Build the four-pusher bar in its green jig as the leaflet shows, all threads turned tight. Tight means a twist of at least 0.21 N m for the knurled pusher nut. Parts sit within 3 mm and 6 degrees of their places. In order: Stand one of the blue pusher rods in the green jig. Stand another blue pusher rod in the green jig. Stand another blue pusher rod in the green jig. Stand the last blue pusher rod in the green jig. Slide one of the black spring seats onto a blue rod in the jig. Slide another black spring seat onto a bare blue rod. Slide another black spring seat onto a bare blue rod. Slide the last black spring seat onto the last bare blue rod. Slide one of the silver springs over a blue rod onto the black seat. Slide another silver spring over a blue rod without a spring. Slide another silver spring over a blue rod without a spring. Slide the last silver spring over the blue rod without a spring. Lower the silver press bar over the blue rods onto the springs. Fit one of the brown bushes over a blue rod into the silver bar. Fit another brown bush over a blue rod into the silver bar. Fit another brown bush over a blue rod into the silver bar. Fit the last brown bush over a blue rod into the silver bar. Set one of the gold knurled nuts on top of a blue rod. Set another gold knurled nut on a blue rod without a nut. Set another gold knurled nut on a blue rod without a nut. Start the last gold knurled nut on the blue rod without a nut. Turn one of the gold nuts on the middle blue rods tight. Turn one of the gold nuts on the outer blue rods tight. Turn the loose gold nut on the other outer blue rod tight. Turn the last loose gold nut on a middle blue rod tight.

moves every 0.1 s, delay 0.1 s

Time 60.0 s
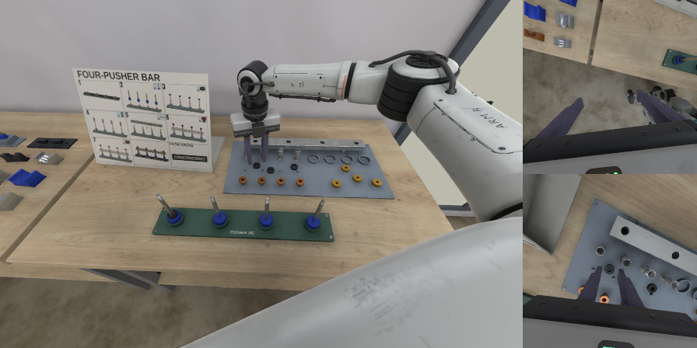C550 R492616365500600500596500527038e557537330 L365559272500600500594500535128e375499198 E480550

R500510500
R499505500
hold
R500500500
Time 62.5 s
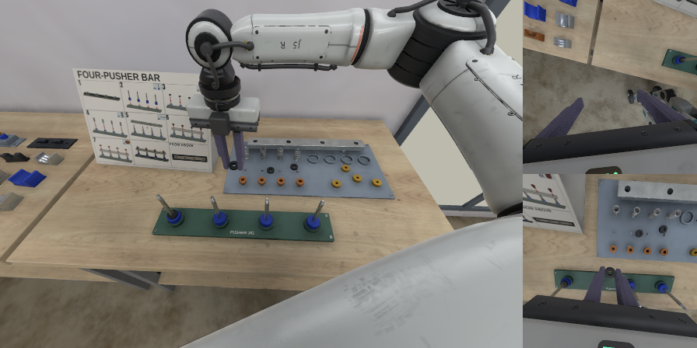C550 R476586330500600501598500481025e550518328 L365558272500600500594500535128e375499198 E480550

R486495468499513500500
R490497477499509501500
R493499486499506501500
R497499493
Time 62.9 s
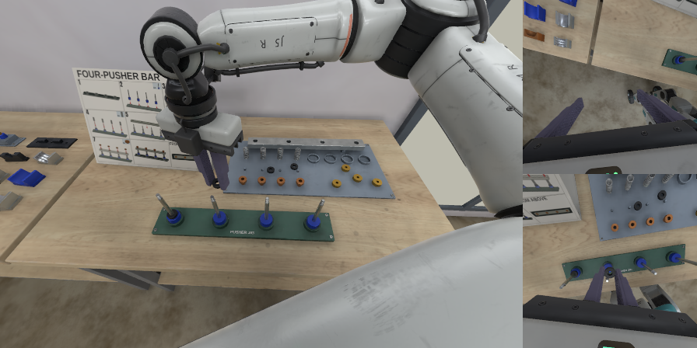C550 R471584317500600501594500465025e545515327 L365558272500600500594500535128e375499198 E480550

hold
R500500500
hold
hold
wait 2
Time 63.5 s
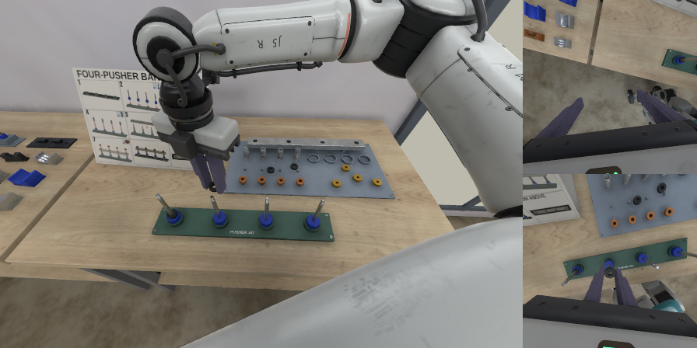C550 R470584316500600500593500463025e545515327 L365558272500600500594500535128e375499198 E480550

R497501493
R494501487
R495503490
R498505496
